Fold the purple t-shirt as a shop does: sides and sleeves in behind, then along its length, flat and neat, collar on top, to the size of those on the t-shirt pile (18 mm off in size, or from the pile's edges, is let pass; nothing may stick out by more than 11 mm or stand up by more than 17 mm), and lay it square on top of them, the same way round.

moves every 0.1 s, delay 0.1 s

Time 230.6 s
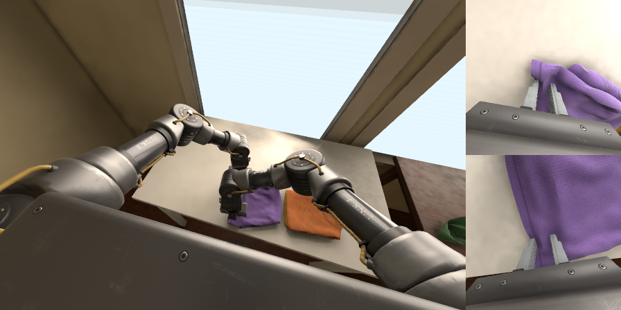C554 R503693302507600504598494483029e551593303 L510693341505600494598494484020e461583338 E514554

hold
R501502501500500500495 L500502500500500500495
R503502500500500500495 L502502500
R504502500 L503502500500500500495
R504502500500500501495 L503502500500500501495
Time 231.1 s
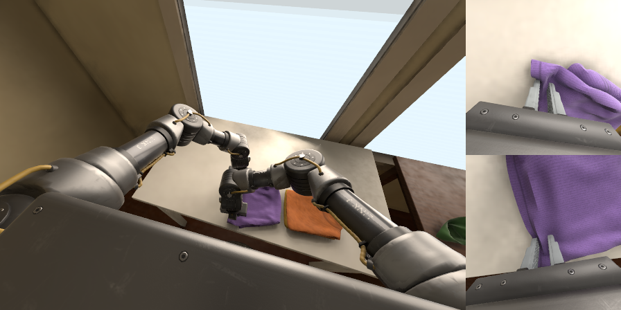C554 R504693301507600504598494483018e551593303 L511693341505600494598494484015e462583338 E514554

hold
R502502500500500500497 L501503500
hold
hold
hold
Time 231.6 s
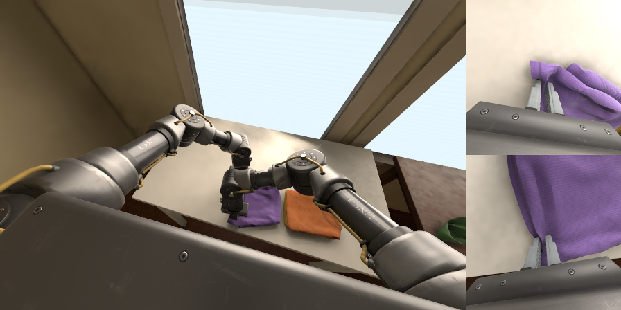C554 R505693301507600504598494483012e552593304 L511693341504600494599495484011e463583338 E514554

R501502501500500500497 L501502500499500500497
R501502501500500500504 L501502500499500500497
R502502501500500500504 L502503500500500500497
R502502500501500500504 L501503500500500500497
R503502500501500500504 L501502500
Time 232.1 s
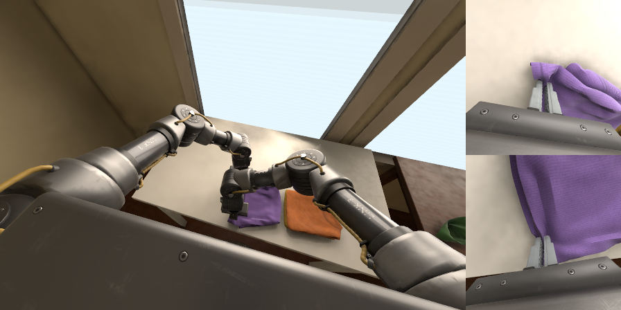C554 R505693301507600504598494483005e552593304 L512693341505600494598494484004e463583337 E514554

hold
hold
hold
R502498501500500501500 L501498500500500500504
R503494500 L502494500500500499500
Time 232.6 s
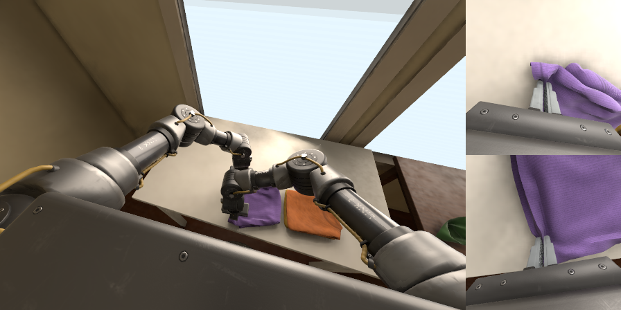C554 R505693301507600505598494483004e553593304 L512693341505600493598494484004e463583337 E514554

R504488500500500502500 L503488500
R504483499499500502500 L503483499500499499500
R504478499500500504500 L504477499500499498500
R506475499500500505500 L505475498
R508473499501500506500 L508473499500500498500
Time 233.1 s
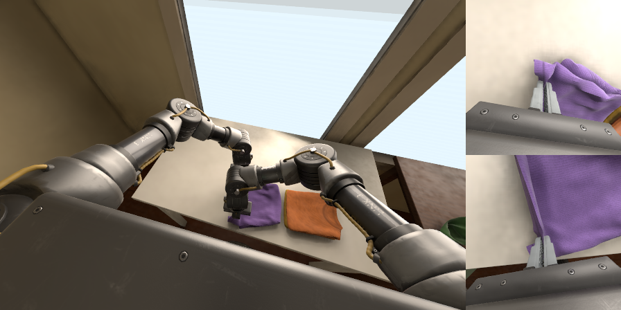C554 R507684301502600505599499483004e560589306 L513684340507600494598492484004e460578340 E514554

R509473499501500506500 L509473498499500498500
R509475498501500505500 L510474499
R508479499500500504500 L508478498
R505486499 L505486499500501499500
R502494500500500501500
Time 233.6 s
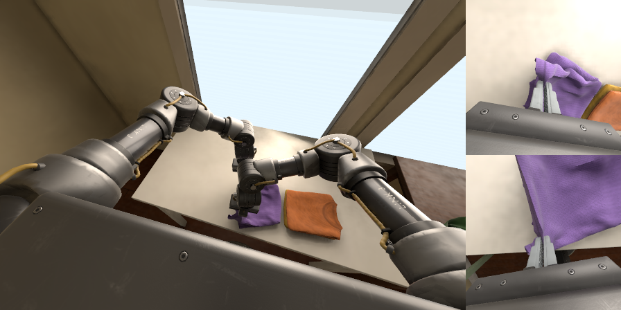C554 R511674301494600506598507483004e570583309 L517674340509599493598490484004e459571342 E514554

hold
hold
hold
hold
hold
hold
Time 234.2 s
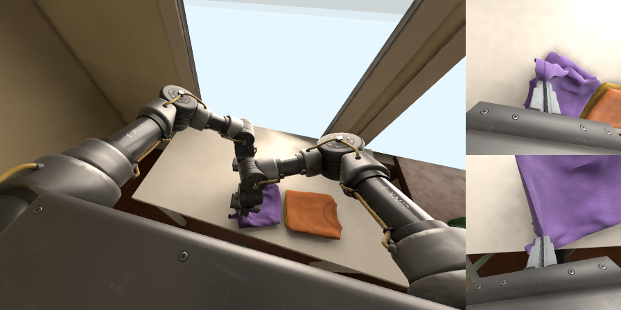C554 R511673301494600506598507483004e570583309 L517673340510599493598489484004e459571342 E514554

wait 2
R503493499 L504492499
R506486498500500501500 L508484498500500499500
R509479498e509478507 L513476498
R512476497500499502500e510468509 L514474497500500499500
R515474497 L517472497500500499500
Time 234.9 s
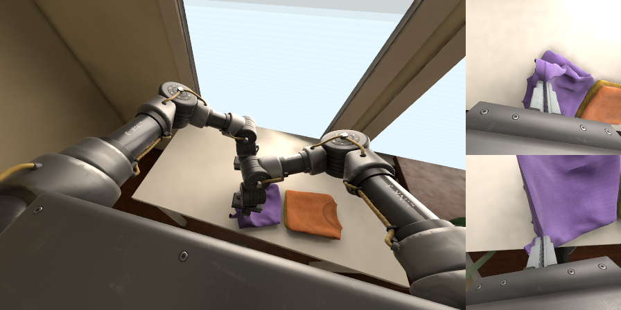C554 R513668300493600506598508483004e573576311 L520667339511599493598488484004e460566343 E514554

R518474496500500502500 L519471497499499498500
R520474496 L523472496499499498500
R523474495501500501500 L526473496499500497500
R527475495500499501500 L529476495500500497500e518485497
R530476494 L531477495500500496500e517484496
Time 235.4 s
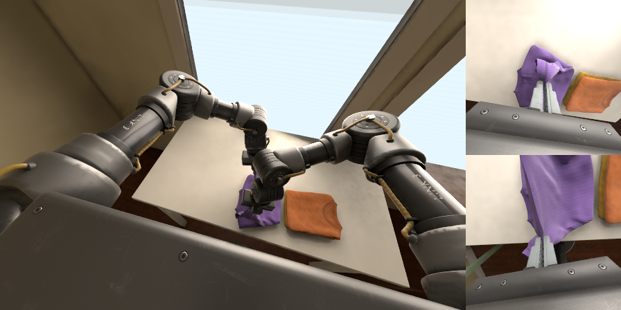C554 R522656298490599507598511484004e583565312 L530655338514599492598485485004e466559342 E514554

R534478494500500501500 L534479494499500496500e520487494
R536480494 L535482494499500496500e521492493
R537484494500500501500 L535487494499500496500
R536488494 L534489494500500496500
R535490494500500501500 L533490495500500496500
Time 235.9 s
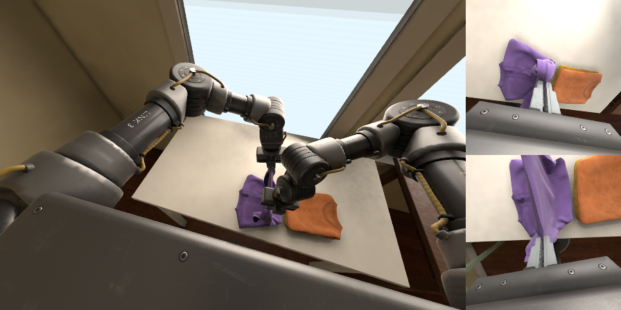C554 R538646295489599507598512484004e602557308 L546646335520598491597479485004e476555339 E514554

R533493494500500501500 L532492495500500496500
R531494494500500501500 L530495495
R529496495 L529496495500500497500
R526497496e529495481 L525497496500500497500
R522499496e525496483 L521498496
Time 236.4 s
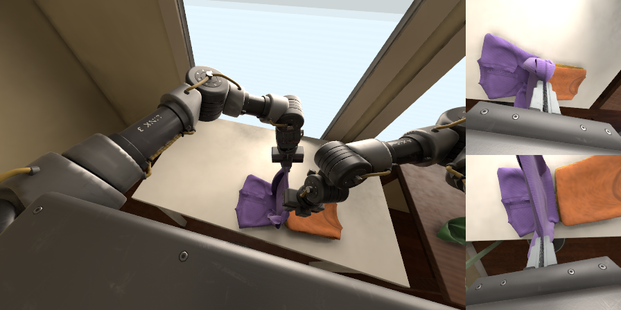C554 R553643293487599507598514484004e619555298 L560643333525597491595474485004e486555334 E514554

R513499497e516498489 L512499497
Re508500495 L505500499500500499500
hold
L499500501
hold
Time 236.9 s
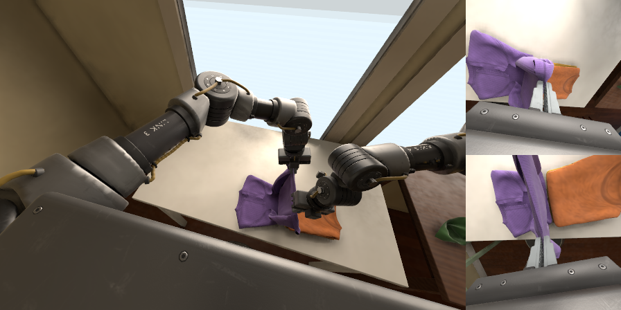C554 R558644292487599507598514484004e623556295 L565644332526596491595472485004e488557333 E514554

R500500500
R501500500500500501500
hold
hold
hold
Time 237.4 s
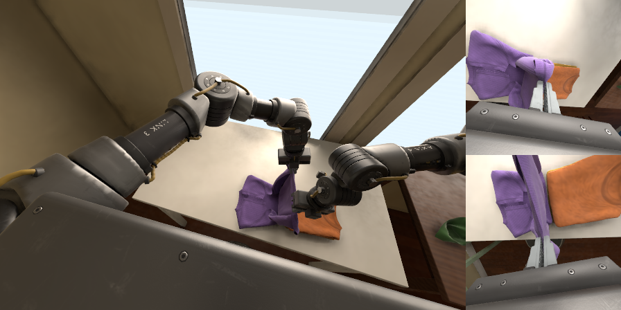C554 R558644292487599507598514484004e624556295 L564644332526596491595472485004e488557333 E514554

hold
hold
hold
hold
hold
hold
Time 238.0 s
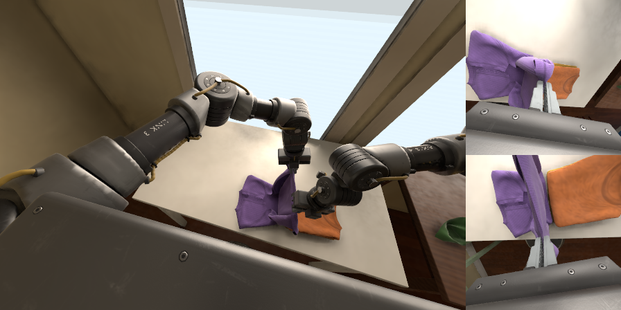C554 R558644292487599507598514484004e624556295 L564644332526596491595472485004e488557332 E514554

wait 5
R499500500 L499500500
B500500498
R499500501 L498500501500499500500 B500500496
R499499501 B500500495
R498499501500499500500 L498500501 B500500494
R497499502 L497499502500499500500 B500500492
R497500502500499500500 L495499503 B500500490
